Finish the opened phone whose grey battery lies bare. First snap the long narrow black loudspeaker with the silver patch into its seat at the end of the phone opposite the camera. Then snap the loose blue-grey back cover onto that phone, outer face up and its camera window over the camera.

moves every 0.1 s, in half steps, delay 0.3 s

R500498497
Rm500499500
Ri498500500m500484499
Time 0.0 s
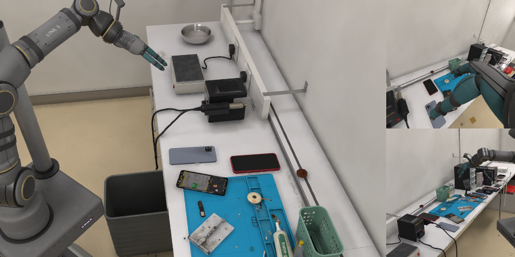C542 R475648488550577540562500422081t513490603i518589604m503590605e390635426

Ri496500500m500463488
R501500496i496500500m501452468
Ri497500500m502463463
Rm502483472
hold
R500498497m500498494
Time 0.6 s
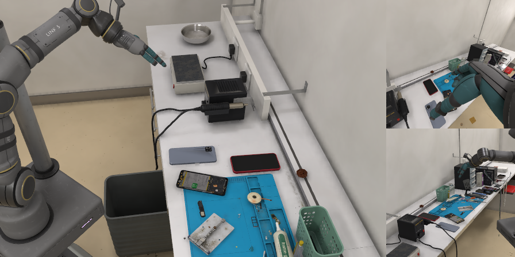C542 R475648488550577540563500422065t513490603i514589604m504546586e390635426

Rm500500496
hold
hold
Rm500500499e507500495
hold
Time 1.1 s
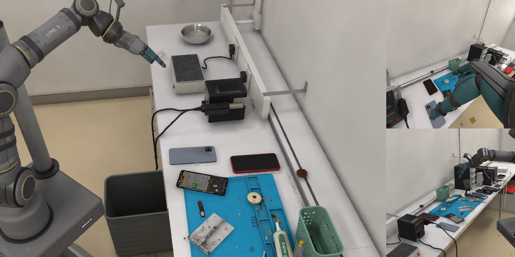C542 R474648488550577540563500422061t513489603i513589604m505536564e390635426

hold
Re507500495
hold
hold
Re509500495
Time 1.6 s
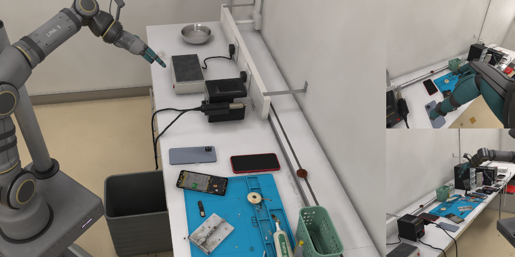C542 R474648488549577540563500422061t513489603i513589604m505537562e391635425

hold
hold
Re511500493
hold
Re517500491
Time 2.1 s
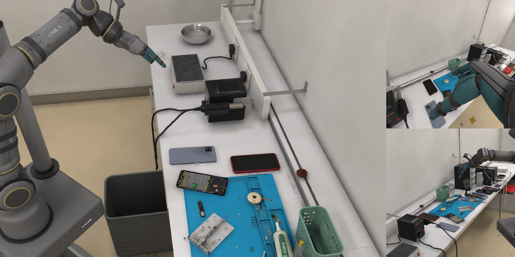C542 R475648487550577540562500422061t513489603i513589604m505537562e392635424

hold
Re521502489
Re526504487
Re536506483
Re542508482
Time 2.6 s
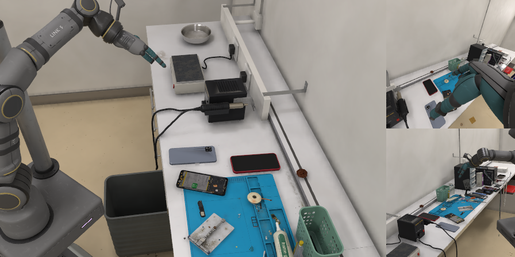C542 R475648487550577540562500422061t513489603i513589604m505537562e395635423

R500500497t500503501i500498501e546510480
R503508490497496498500t500508501i499492501e526506477
R507516478492492497500t500510498i499489497
R511530463485486496500t500512493i500488492
R514542453481482495500t500512488i500491489e485496448
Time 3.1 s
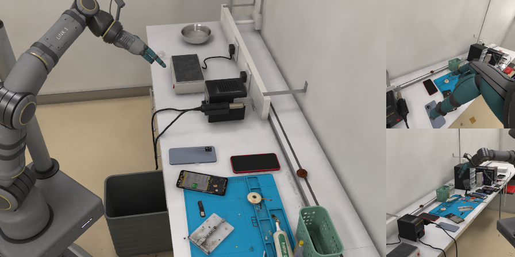C542 R475648487550577540563500422057t513492604i513586605m505537562e404637418

R520554442475476493500t500510488i500492488e511506425
R524558430472474491500t501511492i501491493e530518407
R525560426470472489500t501511496i501490496
R524562425470470489500t501510499i501491499
R524564427470470489500t501509500
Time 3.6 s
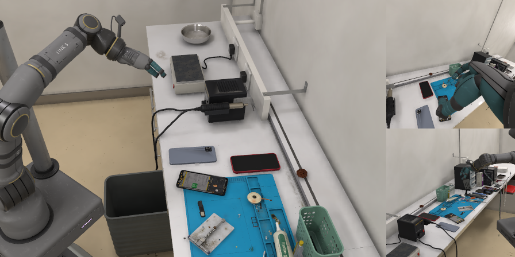C542 R478657479548580535572487432031t513509593i513569594m505537562e402637410

R524566427469470491500t500505499i501494498m500500499
R524568427469472491500t499495500i500498500m500499500
R526570429469470491500t500498499i501496500m500499500
R529574428469470494500t500501500i500498501m500500501
R533578429468470495500
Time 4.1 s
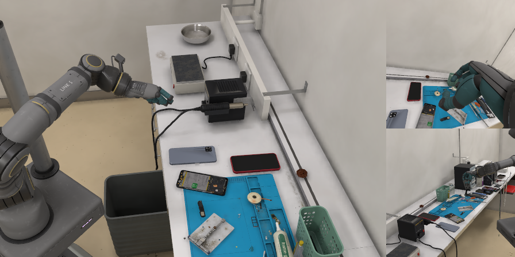C542 R483672462548584527583467455013t514522591i514558591m505537562e406643389

R539586431469470501500t501504500
R544592435469470504500t500507498i501492497m500500499
R550596440471470511500t501516493i503484491m500500497
R554600448475474516500t500501500i500498500m500500499
R561602459477478523500i499506503m500500501
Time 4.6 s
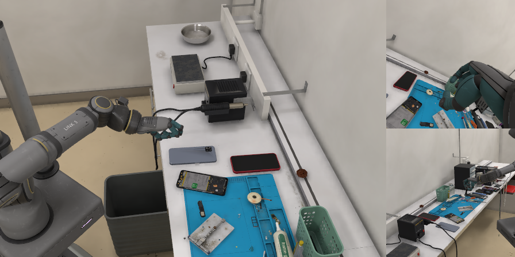C542 R490689446546587517589456485011t514522590i514555592m505536563e404651374

R563604468481482528500i498510505e560524511
R565600480482484532500e574530520
R564592487487490533500e581540523
R557578496491494531500
R546562500493498528500
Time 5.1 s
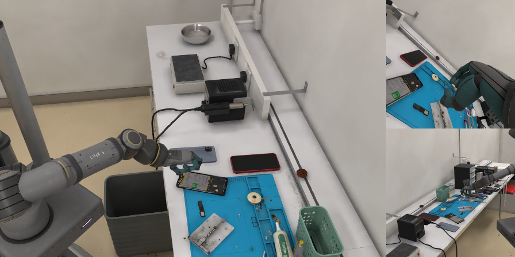C542 R503713436529595507595470510007t514525590i515554591m505536562e410656372

R533544503495498522500
R522528502496500515500
R512514501
hold
R500500500500500500500
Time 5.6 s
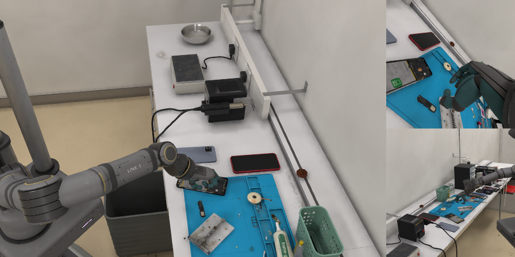C542 R513728436507600501599493515009t514524590i515555591m505536563e426665377

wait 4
R500496497
hold
hold
R498498499
hold
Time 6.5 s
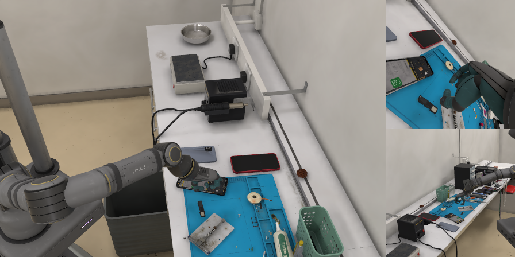C542 R514730436505600501599495515009t514524590i515555591m505536563e428667378

hold
R494514495
R491532493
R486550489
R484558485
R484560485e504522485
R484560488502500501500e506524487
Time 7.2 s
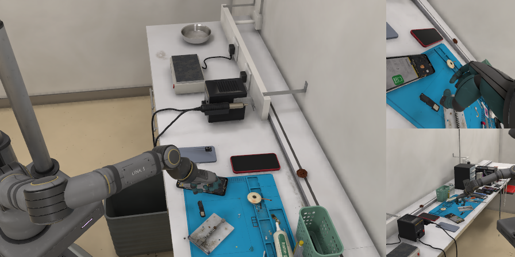C542 R513733435505600501599495515009t514524590i515555591m505536563e428667378

R491552493
R494542495
R497528498
R498518499
R498510499
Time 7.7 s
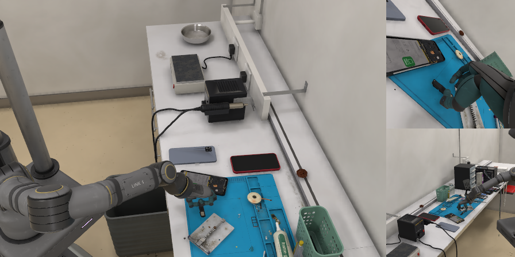C542 R510746433505600501599495515009t514524590i515555591m505536563e429671376

hold
hold
hold
Rt500502500i500497500
Rt500505500i500495500
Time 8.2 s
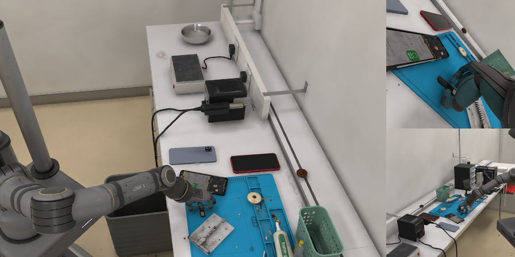C542 R510749433505600501599495515009t514524590i515555591m505536563e430672376

hold
Ri500495500
Rt500499500i500497500
Ri500498498m500500499
Rt501501498i501497497m500500497
Ri501497498
Rt501504498i501496499m500500497
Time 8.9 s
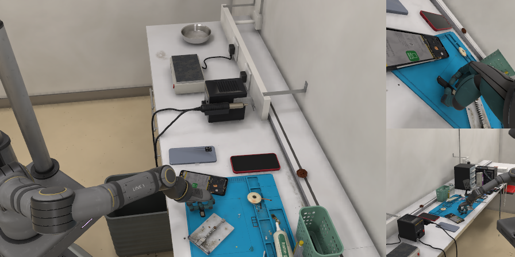C542 R510749433505600501599495515003t514527591i515550592m505536563e430672376

Rm500500497
Ri500497499
Rm500500497
hold
hold
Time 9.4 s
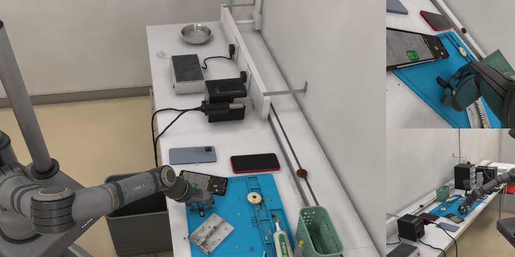C542 R510749433505600501599495515004t515526590i516549591m505536558e430672376

R501490498m500501498
R500482500
R495468506500504500500
R488460519500508500500
R475464541500516500500
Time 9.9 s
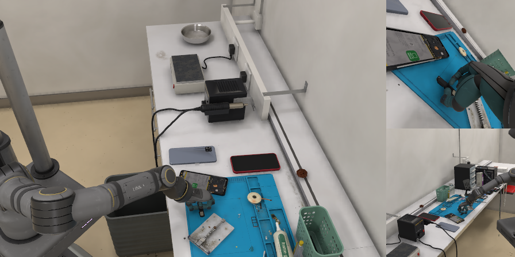C542 R510749433505600501599495515004t515526590i515549591m505537555e430672376

R462478564500526500500e516480538
R450490586500534500500e529486556
R444496596500538500500e538492571
R446498595500538500500e539494577
R452502584500534500500e536500577
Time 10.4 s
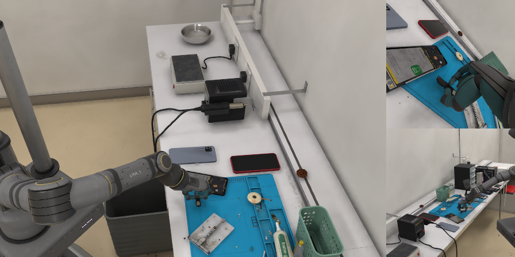C542 R506742439505600501600495506004t515526590i515549591m505537554e430667379

R462512564500528500500e530508565
R474520546500520500500e524514550
R486522524
R493518509
R497512500
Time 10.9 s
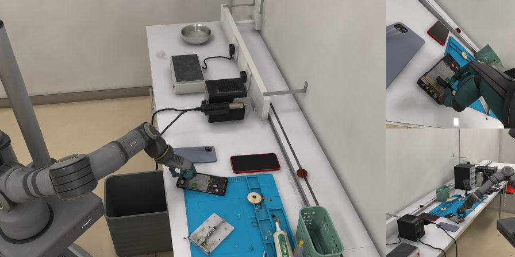C542 R495743459505600499598495479004t515526590i515549591m505537554e438667395

R498504499500500500500
hold
hold
hold
R500500497
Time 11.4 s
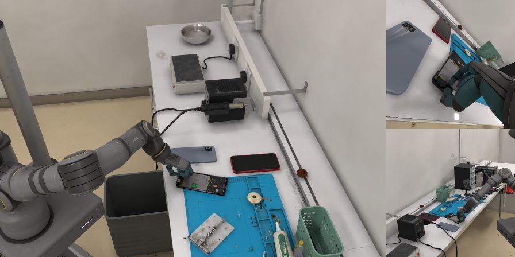C542 R493747462505600499597495475004t515526590i515549591m505537554e440669399

R502502497504498501500
R504502495504496501500
hold
R500502497
R498504499
R498506499
R500506497
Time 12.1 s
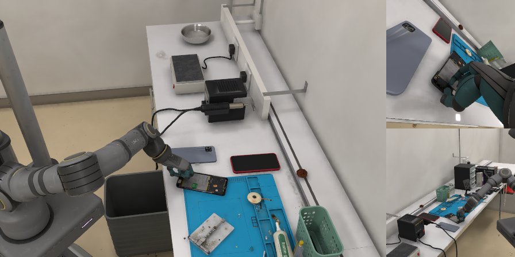C542 R494747462504600501597496476004t515526590i515549591m505537554e440669398

hold
hold
Rt500503499
Rt500501500i500499500
Rt500499500i500501500
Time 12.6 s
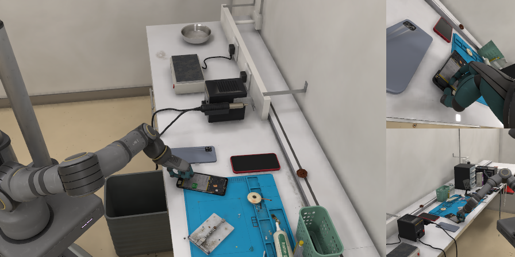C542 R494748462504600501597496476005t515526590i515549591m505537554e440669398

Rt500498500i500502500
Rt500498500
R500500500
hold
R500496500t500499500i500501500
R498494499
R498490499i499502500
R500488497t500501500m500499504
Rt500502501m500499506
Rm500499506
Rm500500504
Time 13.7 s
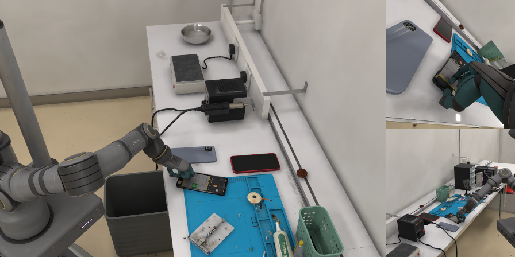C542 R494748462504600501597496476008t515524590i515552591m505537554e440669398

hold
Rm500500502
R498498499t499502500i500498501
Rt500504500i501496501
R496498499i501495500
R497502498t500504500i501494500
R498504499i500494500
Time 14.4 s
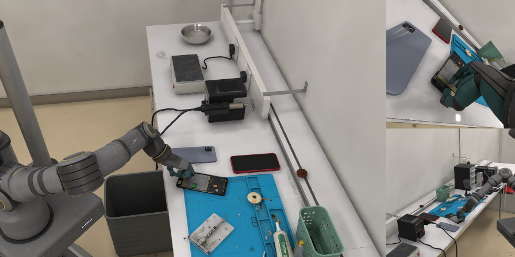C542 R494747462504600501597496476006t515526591i515553591m505536562e440669398

R498508499t500502500i500495500
R500510500t500503499i500496499
R498512499t500504499
R500514497t500504500
R500518497
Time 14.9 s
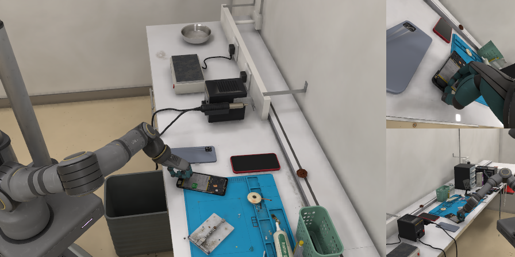C542 R494748462505600501597496476000t515531591i516544592m506536562e440669398

R500522497t500503501
R501500498500500500500t500503501
hold
Rt500501501i500500501
R500502497t501501499i501498499m500500499
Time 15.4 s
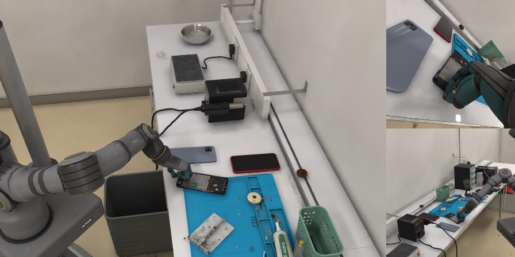C542 R494748462505600501597495476000t515534590i516544591m506536562e440669399

Rm500500498
Rm500500497
Rt500502499i500497499
Rt500504498i500496498m500500498
R500498497502500501500t500500503i499499503
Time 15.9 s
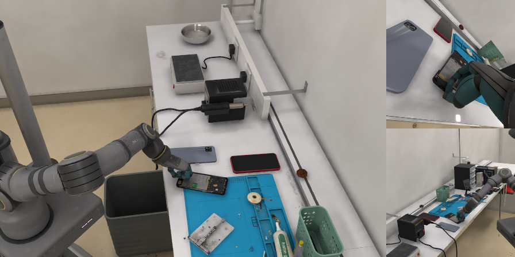C542 R494748462505600501597495476000t515534590i517544591m506536562e440669399

R500494497t500483513i497517513m500500501
R500484497t499464515i496539514
R500478497t498459511i496543510m500501503
R500470500497496500500t499459502i499542501m500500502
R504456501496490499500t499481497i501536491m500500502
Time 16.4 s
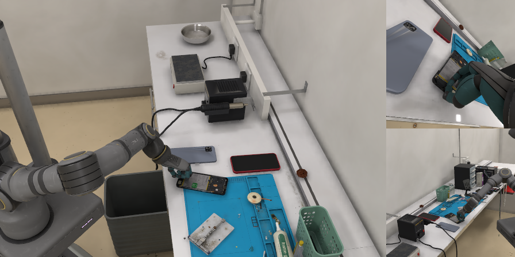C542 R494747462505600501597496476000t515533593i516544594m506536559e440669398

R503448510494480495500i501510496
R502464514491470493500t499499500i500499501e491488495
R502486520489464491500
R504496521487460490500i500497501
R504500521487460490500
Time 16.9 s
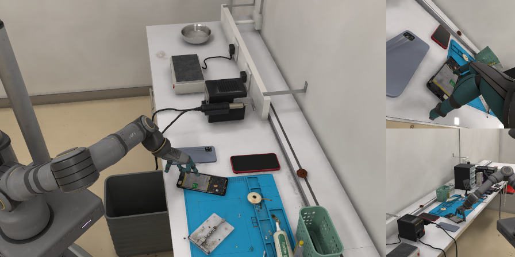C542 R494738463506600499598494484063t513489603i513593602m506536562e436664397

R504500521487458490500
R504500521487460490500
R504500521487460490500
R504500521489460489500
R504500521487458490500
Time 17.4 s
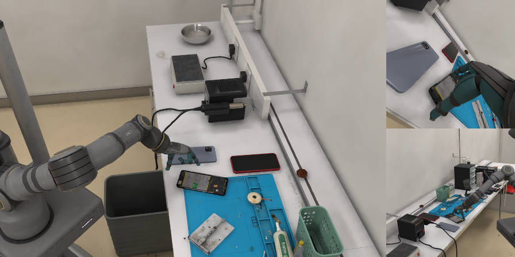C542 R495738467514599493598487512061t512489603i513589604m506536562e436663397

R505500519489460491500e502506494
R505500519489460491500
R505500519489460491500
R504500518487460490500
R502498520489460489500
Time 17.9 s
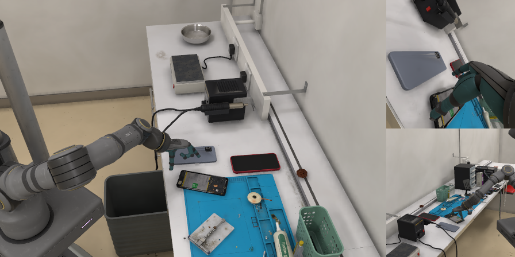C542 R497738472525596489588483544061t512489603i513589604m506536562e436663397

R502498520489460489500
R505500519487460490500
R505500519487460490500
R505500519487460490500
R502500520487460490500
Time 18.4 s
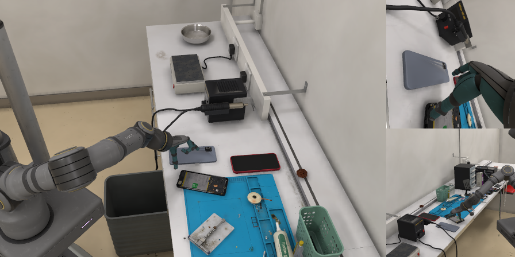C542 R498738477535593489569482570061t512489603i513589604m506536562e436664397

R504500518487460490500
R504500518489458491500
R504500518489458491500
R504500518487460490500
R501506518486460492500e477458571
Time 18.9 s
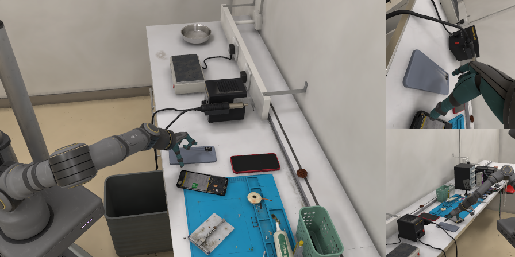C542 R499738482545589492542486590061t512489603i513589604m506536562e436663399

R504506518487462490500e459444610
R506494518490464490500e452448620
R509486515493468489500e463470588
R504492508492474494500
R502500504492482497500
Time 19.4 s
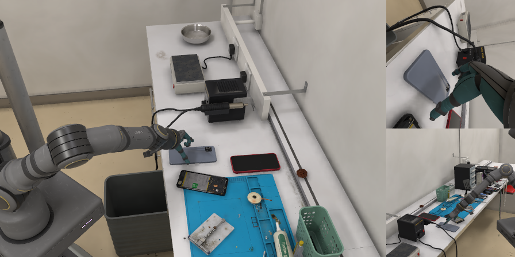C542 R500740487552585499511494599061t512489603i513589604m506536562e433656411

R500502503494488498500
hold
hold
hold
hold
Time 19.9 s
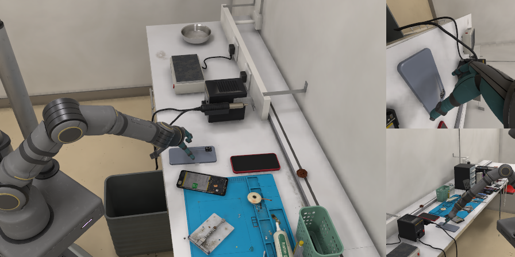C542 R502738490557582505491500600061t512489603i513589604m506536562e428652425

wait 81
R501516498501500498500
R502534497
R502548497
R501544498
R500532497
